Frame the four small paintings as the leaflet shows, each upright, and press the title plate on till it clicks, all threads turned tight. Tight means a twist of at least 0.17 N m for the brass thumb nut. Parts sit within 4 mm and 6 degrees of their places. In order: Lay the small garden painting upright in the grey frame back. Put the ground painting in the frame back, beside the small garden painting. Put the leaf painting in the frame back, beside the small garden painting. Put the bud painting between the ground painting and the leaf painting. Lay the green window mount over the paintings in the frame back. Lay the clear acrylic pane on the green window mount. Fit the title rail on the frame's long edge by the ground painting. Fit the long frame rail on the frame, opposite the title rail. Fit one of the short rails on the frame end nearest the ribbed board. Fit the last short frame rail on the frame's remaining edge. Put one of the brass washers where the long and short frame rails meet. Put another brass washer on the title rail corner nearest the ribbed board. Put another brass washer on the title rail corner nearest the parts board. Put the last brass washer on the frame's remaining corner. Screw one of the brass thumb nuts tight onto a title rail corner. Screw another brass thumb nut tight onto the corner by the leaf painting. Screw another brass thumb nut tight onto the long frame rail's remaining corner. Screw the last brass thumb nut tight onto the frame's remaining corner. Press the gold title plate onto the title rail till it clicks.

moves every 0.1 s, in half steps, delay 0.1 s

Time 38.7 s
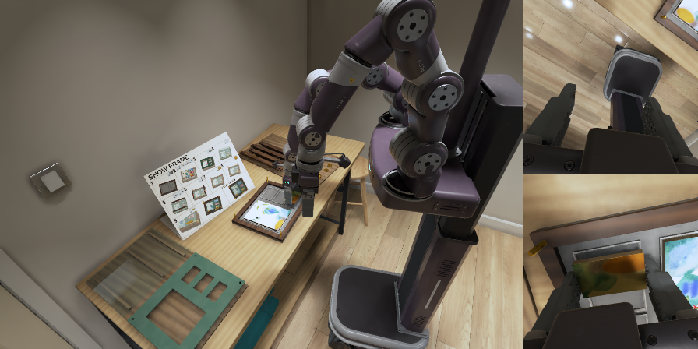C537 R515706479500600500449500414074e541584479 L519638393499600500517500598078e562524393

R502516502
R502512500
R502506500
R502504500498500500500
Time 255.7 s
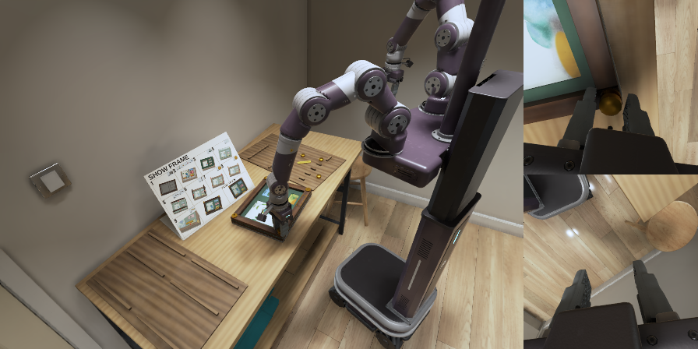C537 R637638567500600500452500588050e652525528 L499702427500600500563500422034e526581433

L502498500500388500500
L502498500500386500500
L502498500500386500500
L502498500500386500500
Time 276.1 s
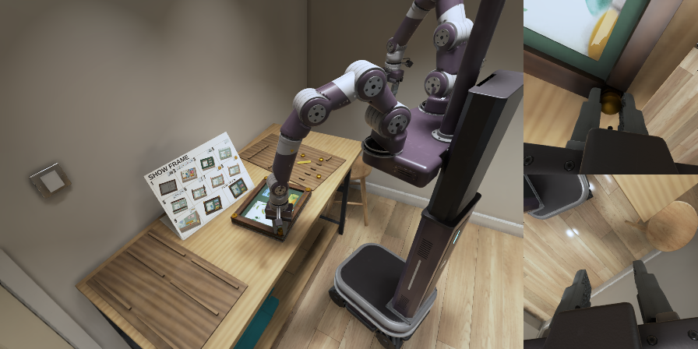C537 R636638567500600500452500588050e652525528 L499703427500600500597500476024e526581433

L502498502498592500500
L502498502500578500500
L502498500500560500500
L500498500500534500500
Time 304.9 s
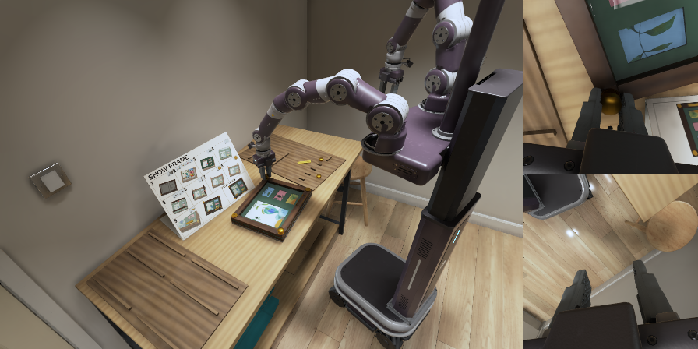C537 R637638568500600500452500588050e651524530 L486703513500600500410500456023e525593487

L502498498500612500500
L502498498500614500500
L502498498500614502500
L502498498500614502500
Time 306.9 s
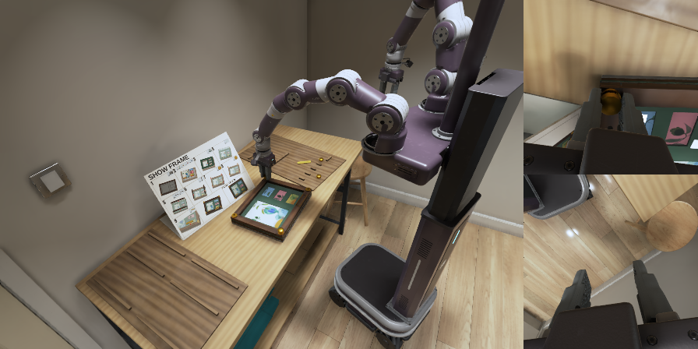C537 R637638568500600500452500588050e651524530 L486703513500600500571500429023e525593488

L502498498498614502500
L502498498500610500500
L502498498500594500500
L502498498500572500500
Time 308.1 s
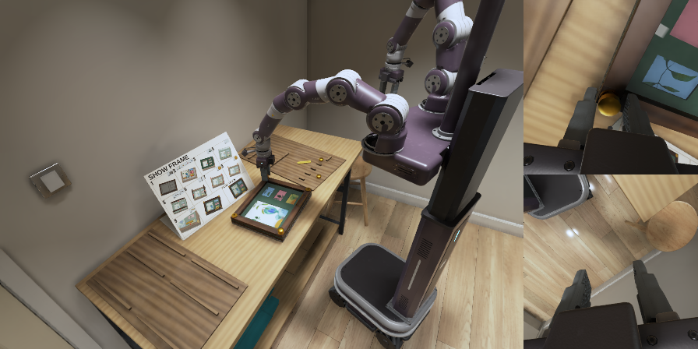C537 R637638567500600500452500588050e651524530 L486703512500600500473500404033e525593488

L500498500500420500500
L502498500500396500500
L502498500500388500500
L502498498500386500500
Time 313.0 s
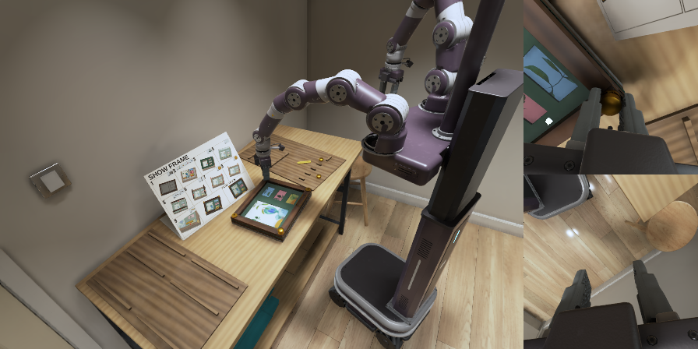C537 R637638567500600500452500588050e651524530 L486703513500600500493500600024e525593488

L504498497498614500500
L504498497498614500500
L504498497498614500500
L502498498498614500500
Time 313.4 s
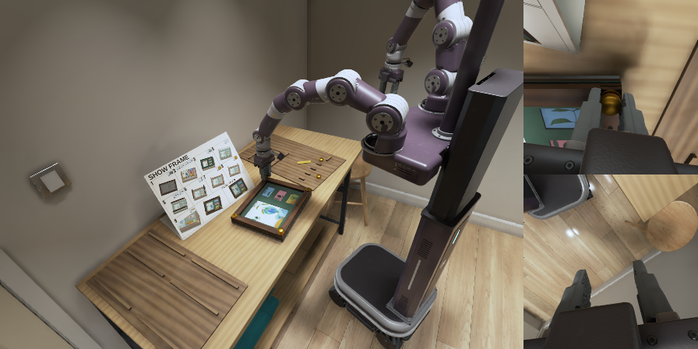C537 R637638568500600500452500588050e651524530 L486703513500600500573500569024e525593488

L502498498498614500500
L502498498498614500500
L502498498500614502500
L502498498500614502500
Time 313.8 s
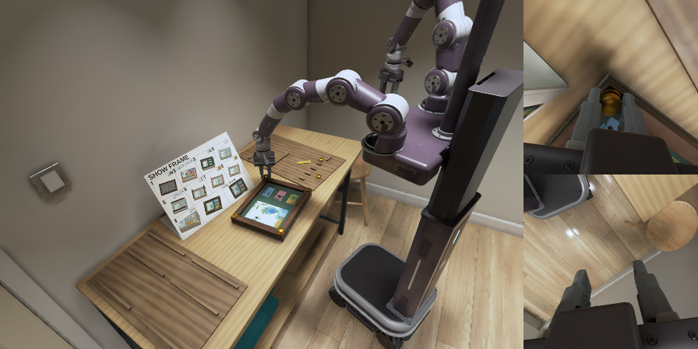C537 R637638568500600500452500588050e651524530 L486703513500600500599500488024e525593488

L502498498498614502500
L502498498498614502500
L502498498500614500500
L502498498500614500500
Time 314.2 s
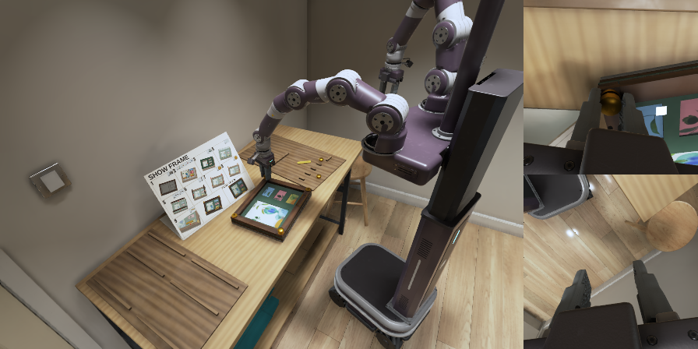C537 R637638568500600500452500588050e651524530 L486703513500600500554500416024e525593488

L502498498500610502500
L502498498500594502500
L502498498498572500500
L502498498500540500500
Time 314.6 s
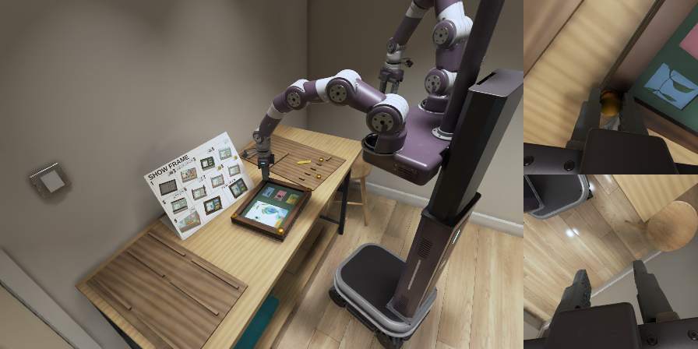C537 R637638568500600500452500588050e651524530 L486703513500600500480500402024e525593488

hold
L502498498500502500500
hold
L502498498500500500510
L502498498500498500509
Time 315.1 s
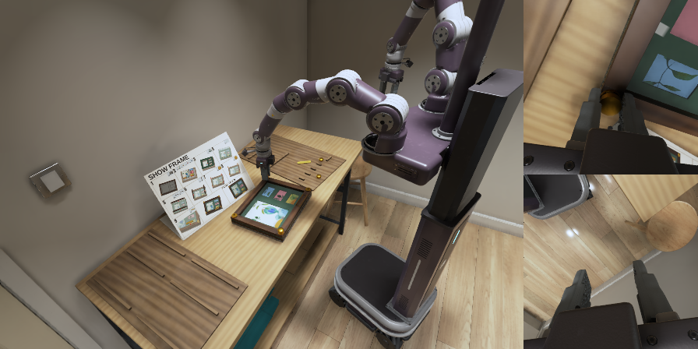C537 R637638568500600500452500588050e651524530 L486703513500600500469500405024e524593488

hold
L500496500
L500496500500498500500
L502498500500478500500
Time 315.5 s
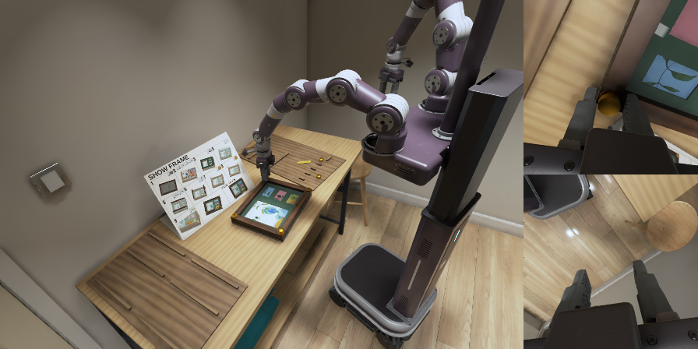C537 R637638567500600500452500588050e651524530 L486703512500600500469500405033e524593488

L502498500500452500500
L502498500500426500500
L502498500500404500500
L502498498500396500500
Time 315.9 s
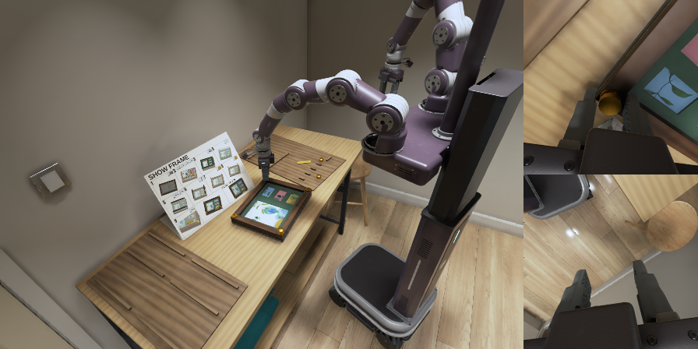C537 R637638568500600500452500588050e651524530 L486703513500600500504500400033e524593488

L502498498500394500500e504504499
L502498500500394500500
L502498500500394500500
L502498498500394500500
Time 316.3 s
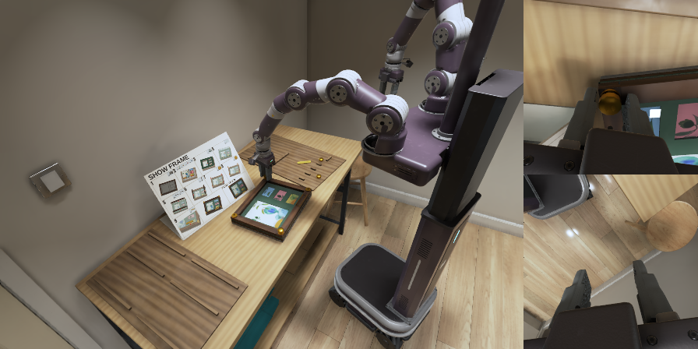C537 R637638568500600500452500588050e651524529 L486703513500600500575500434033e525593488

L502498498500394500500
L502498500502394500500
L502498500502394500500
L502498498500394500500
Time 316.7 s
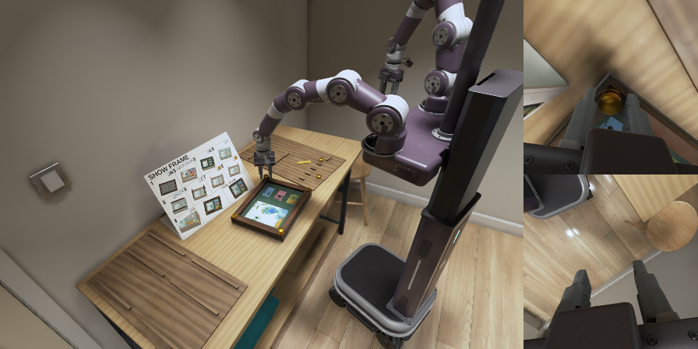C537 R637638568500600500452500588050e651524529 L486703513500600500600500510033e525593488

L502498498500394500500
L502498500502394500500
L502498500502394500500
L502498498500394500500
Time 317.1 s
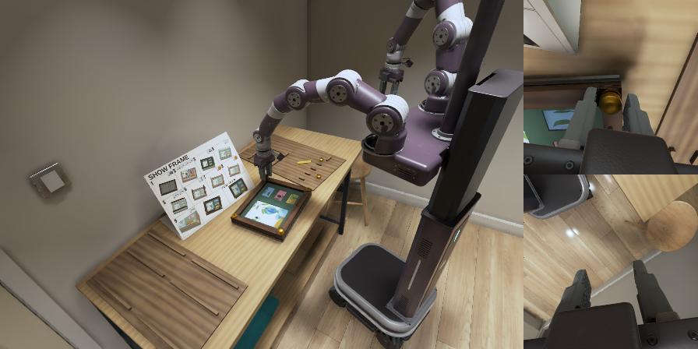C537 R637638568500600500452500588050e651524529 L486703513500600500561500579033e525593488

L502498498500394500500
L502498500502394500500
L502498500502396500500
L502498498500412500500
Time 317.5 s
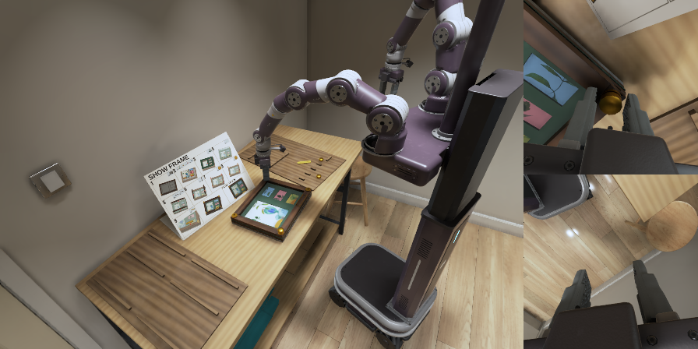C537 R637638568500600500452500588050e651524529 L486703513500600500483500599033e525593488

L502498498500432500500
L500498500502462500500
hold
hold
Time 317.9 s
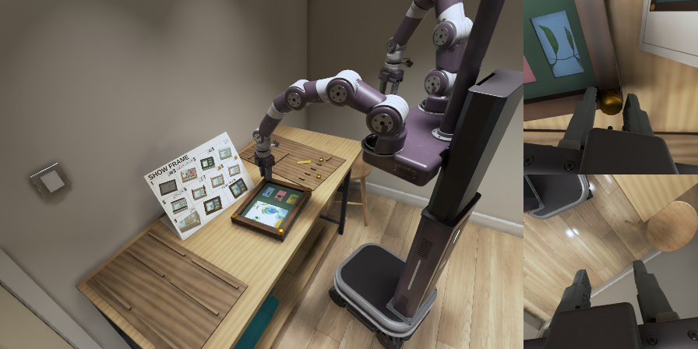C537 R637638568500600500452500588050e651524529 L486703513500600500437500577033e525593488

hold
L502498500500500500483
hold
hold
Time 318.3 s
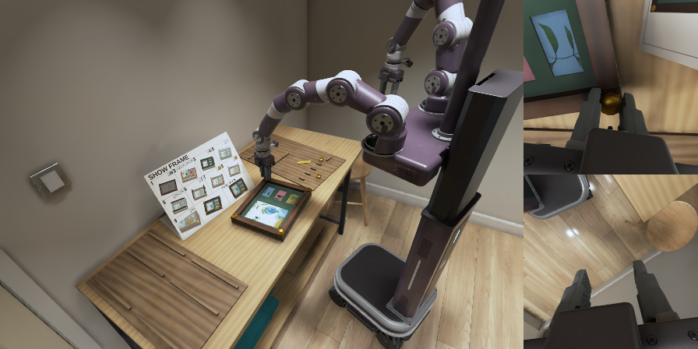C537 R637638568500600500452500588050e651524529 L486703513500600500436500577024e525593488

hold
L502498498500514500500
L502498498500536500500
L502498498500562500500
L502498498498588502500
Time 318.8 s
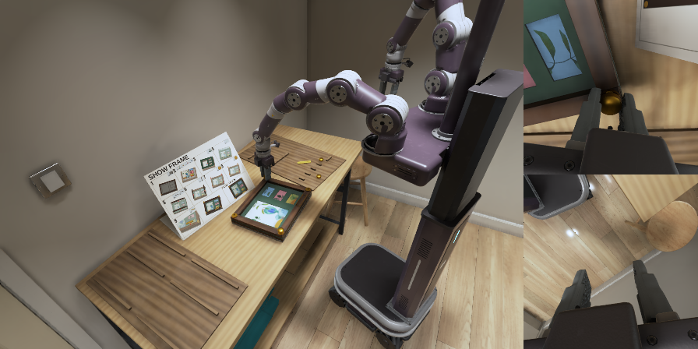C537 R637638568500600500452500588050e651524529 L486703513500600500447500585024e525593488

L502498498498604502500
L502498498500608500500
L502498498498610500500
L502498498498610500500
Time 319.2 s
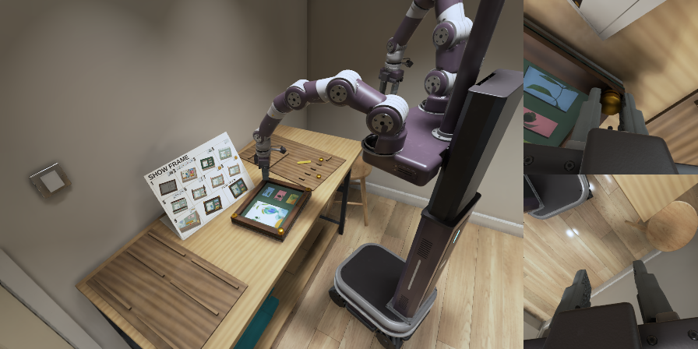C537 R637638568500600500452500588050e651524529 L486703513500600500519500598024e525593488

L502498498498610500500
L502498498498610500500
L502498498498608500500
L502498498498608502500
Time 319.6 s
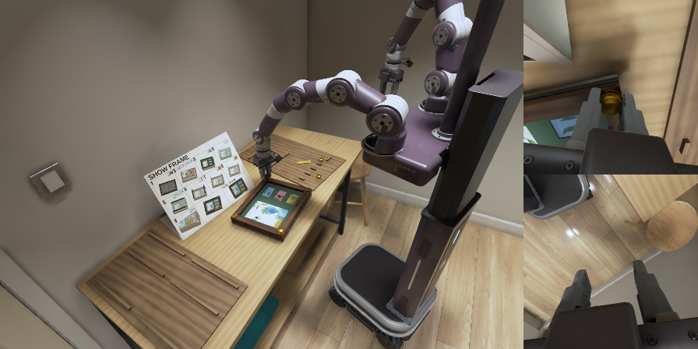C537 R637638568500600500452500588050e651524529 L486703513500600500580500560024e525593488

L502498498498610502500
L502498498498610502500
L502498498500600500500
L502498500500582500500
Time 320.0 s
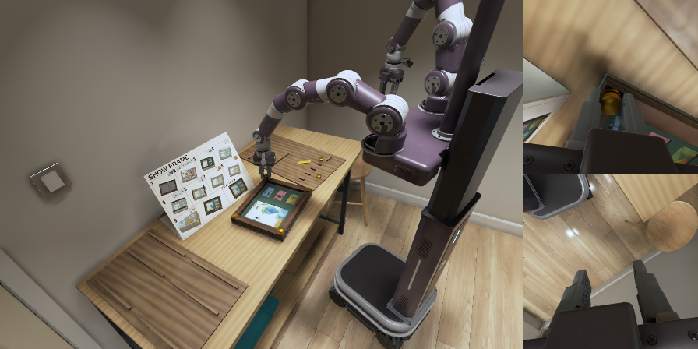C537 R637638568500600500452500588050e651524529 L486703513500600500595500470025e525593488

L502498500500556500500
L502498500500526500490
hold
hold
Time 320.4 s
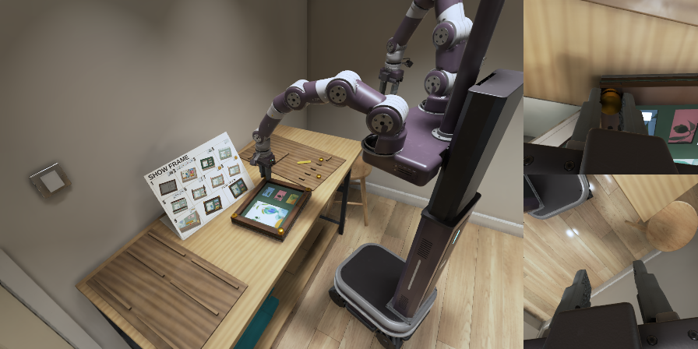C537 R637638568500600500452500588050e651524529 L486703513500600500575500434024e524593488

hold
hold
L502498500500520500500
L502498500500542502500
L502498500500564502500
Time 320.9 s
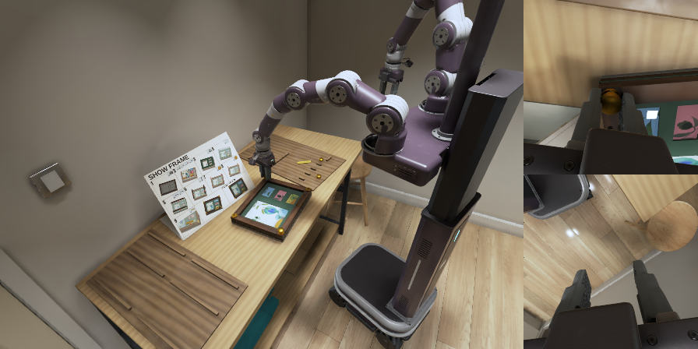C537 R637638567500600500452500588050e651524529 L486703513500600500567500426023e524593488

L502498500500578500500
L502498498500574500500
L502498498500558500500
L502498498500532500500
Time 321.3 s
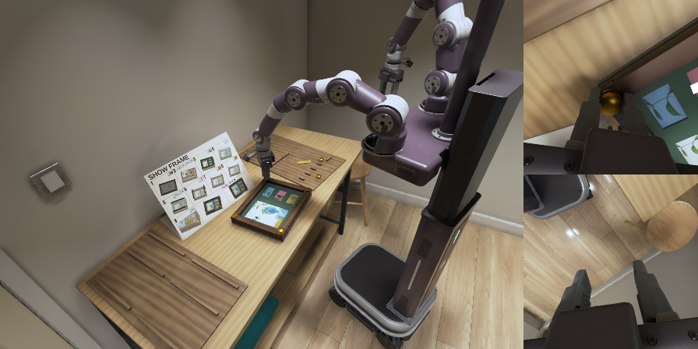C537 R637638568500600500452500588050e651524529 L486703513500600500521500402025e524593488

L502498498500512500500
hold
hold
L502498500500500500510
